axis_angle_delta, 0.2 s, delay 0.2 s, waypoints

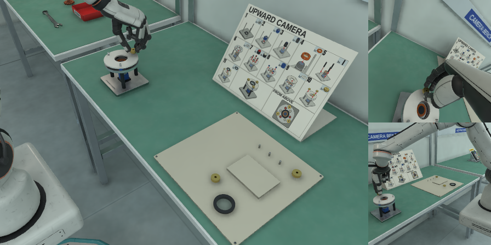R 643 349 131, 1 1 -100, 91 -42 0, 11, tips 20 50 176, 33 84 178, 8 82 177, -14 60 82, -30 59 74. Camera 101 -565 720, 48 56 -68, 76 -65 0

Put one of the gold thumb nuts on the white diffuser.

position: 0.0 0.3 -0.5; rotation: -0.01 0.01 -1.00 52.3; gripper: 0.5; thumb: 0.2 0.4 -0.1; index: 0.0 -0.3 -0.1; middle: 0.0 -0.2 -0.1; ring: -0.1 0.0 0.0; little: 0.1 0.0 0.0
